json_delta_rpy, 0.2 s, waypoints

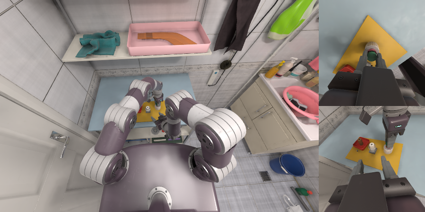R 389 11 964, 73 44 -52, 52 -86 -1, 54. L 544 2 895, 0 0 -100, -86 -51 0, 28. Base. Camera 12 -2 1715, 53 -1 -85, -2 -100 0

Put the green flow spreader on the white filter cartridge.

{"right": {"position": {"x": -0.3, "y": 0.1, "z": 0.1}}, "left": {"position": {"x": -7.5, "y": 16.8, "z": 20.0}, "rotation": {"roll": 0.1, "pitch": 0.2, "yaw": 0.0}, "grip": 0.00}, "base": {"forward": 0.0, "left": -0.1, "turn_left": 0.0}}
